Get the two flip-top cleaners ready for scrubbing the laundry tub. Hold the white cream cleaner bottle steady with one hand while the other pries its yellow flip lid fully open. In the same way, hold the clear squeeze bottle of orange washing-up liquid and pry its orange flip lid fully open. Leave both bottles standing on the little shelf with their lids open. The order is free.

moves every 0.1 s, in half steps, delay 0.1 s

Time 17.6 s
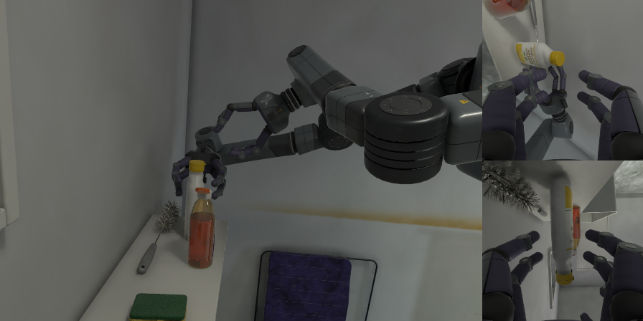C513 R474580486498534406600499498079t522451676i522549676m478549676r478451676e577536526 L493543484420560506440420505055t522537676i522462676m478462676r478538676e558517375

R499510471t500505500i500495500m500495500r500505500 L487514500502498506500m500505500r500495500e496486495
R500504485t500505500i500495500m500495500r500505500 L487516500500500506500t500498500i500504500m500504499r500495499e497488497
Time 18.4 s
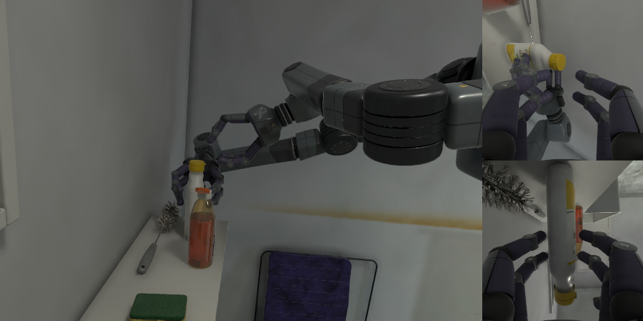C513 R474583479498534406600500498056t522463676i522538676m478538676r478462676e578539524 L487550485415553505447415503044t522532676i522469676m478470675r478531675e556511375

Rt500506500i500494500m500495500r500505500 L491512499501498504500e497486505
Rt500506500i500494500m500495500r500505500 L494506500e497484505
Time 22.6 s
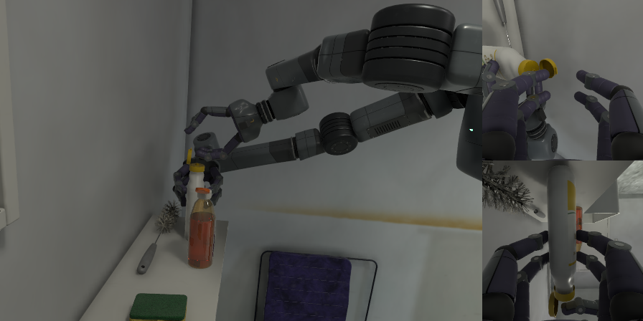C513 R474584479499534406600500499039t522472676i522530676m478532675r478473675e577539524 L472545483413548504452412502047t522533676i522467676m478467676r478533676e555488380

L453506496498502482500
L459508496500502485500
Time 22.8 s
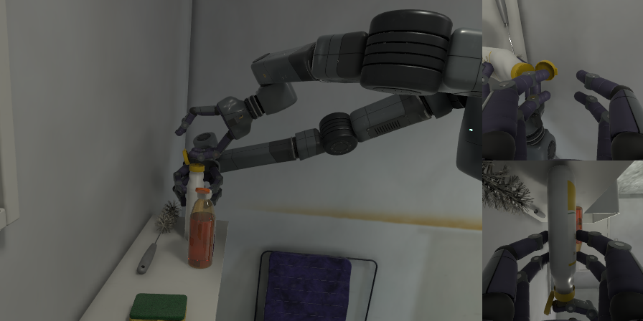C513 R474584479499534406600500499039t522472676i522530676m478532675r478473675e577539524 L466546483417555504445417502047t522533676i522467676m478467676r478533676e555490381

L468512497501500489500
L479512498500500494500
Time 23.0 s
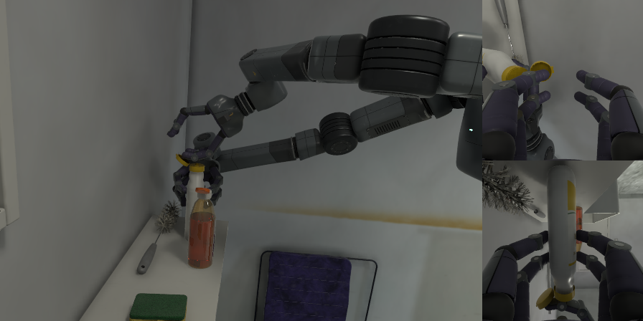C513 R474584479499534406600500499039t522472676i522530676m478532675r478473675e577539524 L462548482420560504441420502047t522533676i522467676m478467676r478533676e555491382

L485510498
L491508499499500498500
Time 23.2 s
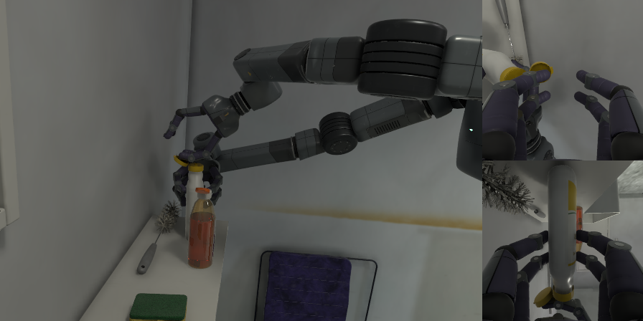C513 R474583479499534406600500498039t522472676i522530676m478531675r478473676e577539524 L461548482421561503439421503044t522533676i522469675m478467676r478533676e555492384

Li500496502
R500504500 L502500499i500495502
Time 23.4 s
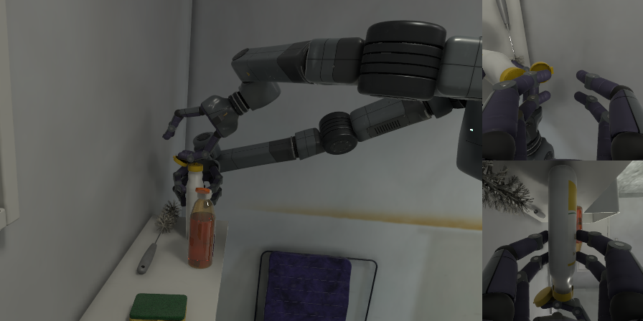C513 R474583479499534406600499498039t522472676i522530676m478531675r478473676e577539524 L461549482422562503438422503043t522533676i522471674m478467676r478533676e555492384

L508498500i500494502
L515494500i500493502
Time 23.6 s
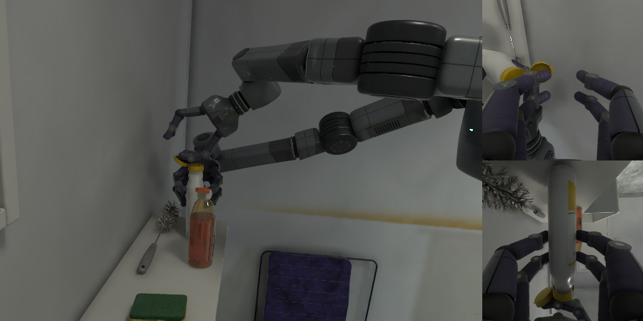C513 R474583479499534406600499499039t522472676i522530676m478531675r478473676e577539524 L461548482422562503438422503044t522533676i522470675m478467676r478533676e555492384

L523488501i500493502
L533478504i500498501
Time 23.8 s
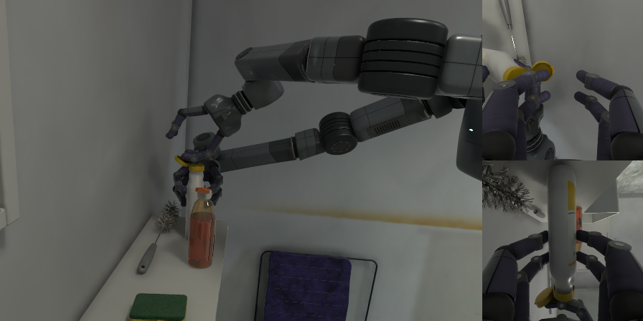C513 R474584479499534406600499499039t522472676i522530676m478531675r478473676e577539524 L463548482422562503438421503048t522533676i522466676m478467676r478533676e555491383

L539470505i500502499
L539468505
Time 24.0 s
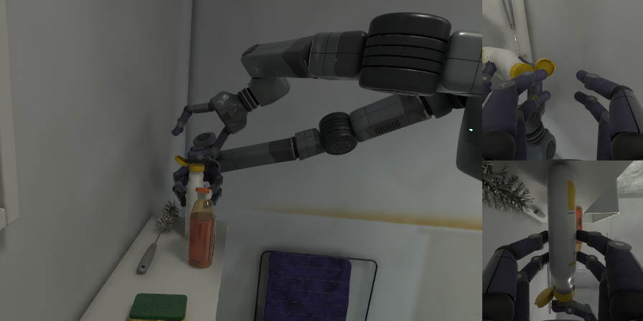C513 R474584479499534406600500499039t522472676i522530676m478532675r478473676e577539524 L467545483421562504438421503050t522533676i522464677m478467676r478533676e555490382

L532474503
L518488503500500500500
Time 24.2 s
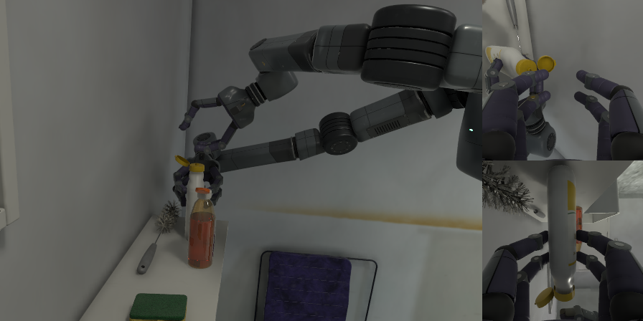C513 R474584479499534406600500499039t522472676i522530676m478532675r478473676e577539524 L472541483421562504438421503047t522533676i522466676m478467676r478533676e555488380

hold
hold
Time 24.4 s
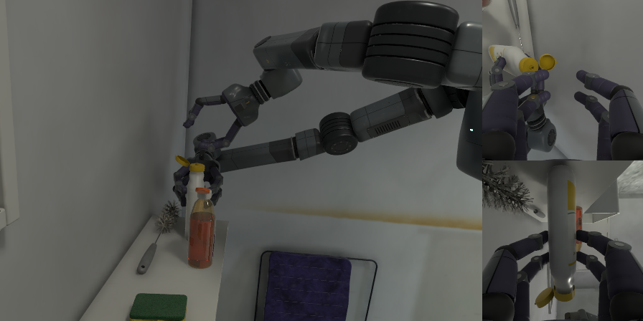C513 R474584478499534406600500499039t522472676i522530676m478532675r478473676e577539524 L473540483421561504439421503047t522533676i522467676m478467676r478533676e555487380

L497500499
hold
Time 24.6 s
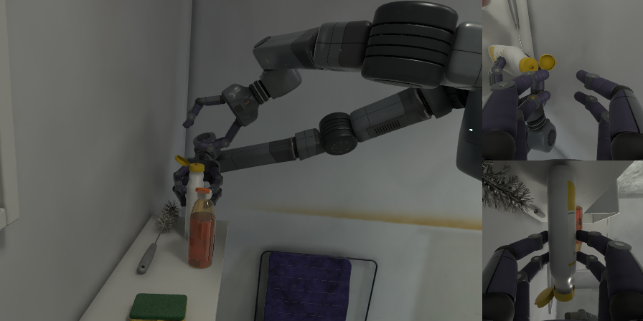C513 R474584479499534406600500499039t522472676i522530676m478532675r478473676e577539524 L473540483421562504438421503047t522533676i522467676m478467676r478533676e555487380

hold
Rt500521492i500471490
L500500500
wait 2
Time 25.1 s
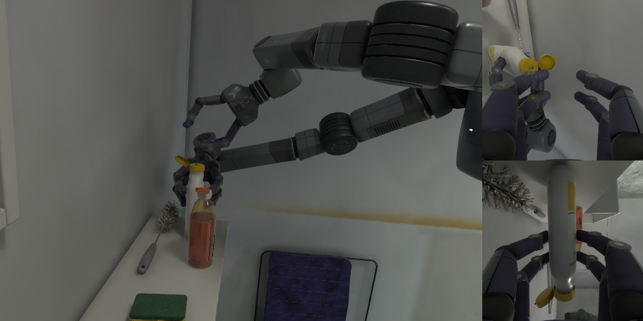C513 R474584479499534406600500499039t522472675i522530676m478532675r478474675e577539524 L473540483421562504438421503047t522533676i522467676m478467676r478533676e555487380

Rt500516495i500478493m500481495r500520493 L505496494499502498500t500504500i500496500m500495500r500504500
R502502499t500505498i500492498m500493498r500507498 L513490488499504498500t500513500i500488500m500487500r500513500
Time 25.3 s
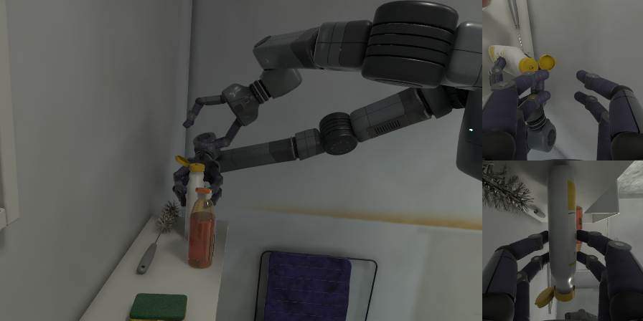C513 R474584479499534406600500499039t522472675i522531676m478532675r478474675e577539524 L473540483421562504438421503047t522533676i522467676m478467676r478533676e555487380

Rt500499500i500501500m500501500r500499500 L524480478501508496500t500521500i500480500m500479500r500521500
Rt500498500i500502500m500502500r500498500 L534474468500510492500i500482500m500482500
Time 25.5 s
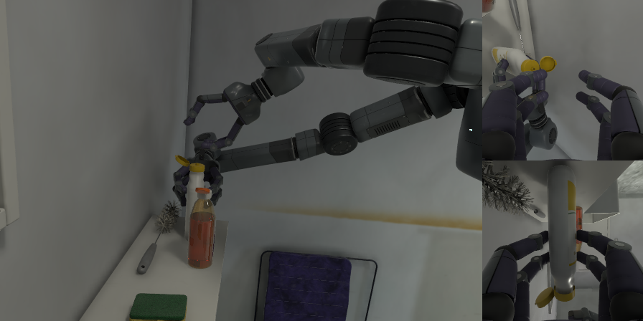C513 R474584479499534406600500499041t522471675i522531676m478532675r478473676e578539524 L475539482422563505438422504061t522540676i522460676m478460676r478539676e555486377

Rt500497500i500503500m500503500r500497500 L541466458499512490500e505476436
R501500502t500496500i500504500m500504500r500496500 L548464454499512490500r500505500
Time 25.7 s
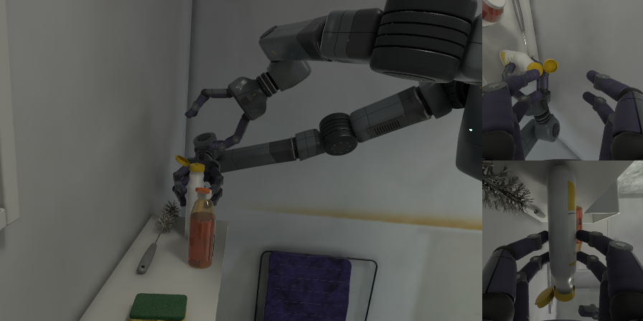C513 R474584479499534406600500498044t522470676i522533676m478534676r478471676e578539524 L479536478424565508435424507085t522553676i522448676m478448676r478552676e555485371

R501494510t500487500i500511500m500512500r500485500 L550462451499512490500
R501488525t500480500i500518500m500519500r500478500 L550462453498514488500
